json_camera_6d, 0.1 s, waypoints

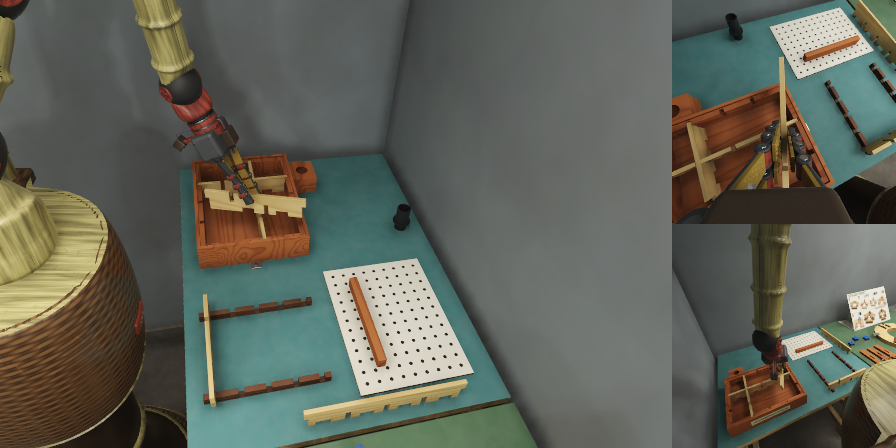R -201 -67 1115, 39 76 52, -13 61 -78, 8. Base. Camera 1743, 8 -73 -68
{"arm": {"position": [-0.201, -0.067, 1.115], "rotation": [0.911, -0.236, -0.337, -0.132, 0.607, -0.783], "gripper": 0.008}, "base": [0.000, 0.000, 0.000]}

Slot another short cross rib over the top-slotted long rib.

{"arm": {"position": [-0.219, -0.098, 1.152], "rotation": [0.909, -0.363, -0.206, 0.069, 0.617, -0.784], "gripper": 0.000}, "base": [0.000, 0.000, 0.000]}
